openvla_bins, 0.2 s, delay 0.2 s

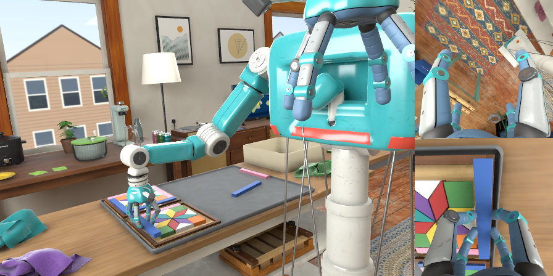R -197 264 999, 10 97 20, -98 6 20, 32, tips 0 -23 122, 22 0 123, 0 23 122, -22 0 122. L 142 -38 321, 7 98 17, -59 -10 80, 126, tips 0 73 123, 73 0 123, 0 -73 123, -73 0 123. Base. Camera 479, -7 -98 -18

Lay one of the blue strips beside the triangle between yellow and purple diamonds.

128 129 128 128 128 128 35 128 128 128 128 128 128 128 128 128 128 128 128 128 128 128 128 128 128 255 128 128 128 128 128 128 128 128 128 128 128 128 128 128 128
